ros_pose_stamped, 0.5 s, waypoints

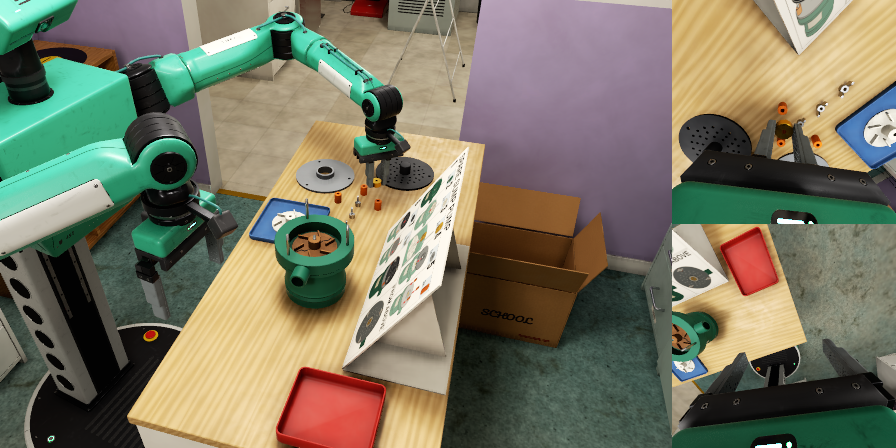R 585 -216 319, 1 0 -100, 0 -100 0, 110. L 592 449 83, -1 0 -100, -69 -72 1, 25. Base. Camera 1014 -631 873, -34 70 -63, 90 45 1
right_pose: {position: {x: 0.5853, y: -0.2164, z: 0.3193}, orientation: {x: -1.000, y: 0.000, z: -0.003, w: 0.001}}
right_gripper: {position: 0.1100}
left_pose: {position: {x: 0.5924, y: 0.4486, z: 0.0828}, orientation: {x: 0.928, y: -0.373, z: -0.003, w: 0.002}}
left_gripper: {position: 0.0248}
base: {forward: 0.0000, left: 0.0000, turn_left: 0.000}

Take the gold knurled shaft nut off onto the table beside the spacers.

right_pose: {position: {x: 0.5853, y: -0.2162, z: 0.3194}, orientation: {x: -1.000, y: 0.000, z: -0.003, w: 0.002}}
left_pose: {position: {x: 0.5912, y: 0.4958, z: 0.0144}, orientation: {x: 0.863, y: -0.505, z: -0.004, w: 0.001}}
left_gripper: {position: 0.0000}
